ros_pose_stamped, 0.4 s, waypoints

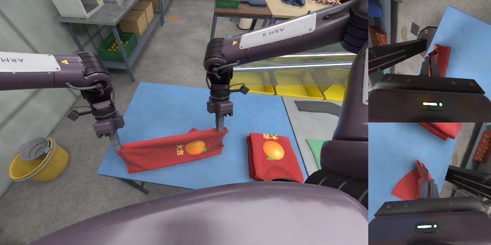R 376 -215 150, -50 1 -87, -87 1 50, 4. L 383 174 150, -50 1 -86, 86 -1 -50, 3. Base. Camera 126 -16 622, 54 -12 -83, -22 -98 0
right_pose: {position: {x: 0.3763, y: -0.2154, z: 0.1495}, orientation: {x: 0.678, y: -0.688, z: -0.186, w: 0.181}}
right_gripper: {position: 0.0036}
left_pose: {position: {x: 0.3832, y: 0.1741, z: 0.1495}, orientation: {x: -0.688, y: -0.677, z: 0.184, w: 0.186}}
left_gripper: {position: 0.0035}
base: {forward: 0.0000, left: 0.0000, turn_left: 0.000}

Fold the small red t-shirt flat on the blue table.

right_pose: {position: {x: 0.4040, y: -0.2154, z: 0.1248}, orientation: {x: 0.678, y: -0.688, z: -0.185, w: 0.181}}
right_gripper: {position: 0.0007}
left_pose: {position: {x: 0.4097, y: 0.1734, z: 0.1241}, orientation: {x: -0.688, y: -0.677, z: 0.184, w: 0.185}}
left_gripper: {position: 0.0000}
